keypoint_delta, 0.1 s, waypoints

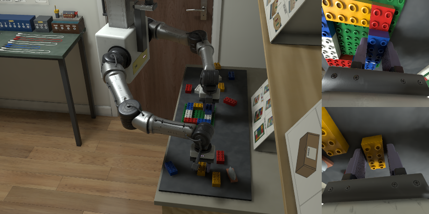R 134 1088 1098, 0 100 0, -98 0 18, 43. L 202 1062 1478, 0 100 0, 98 0 -18, 30. Base. Camera 1119, -2 58 82, 100 3 0

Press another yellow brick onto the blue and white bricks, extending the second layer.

R500502500478500504520500496 L499516499493500503511501500 B500500500
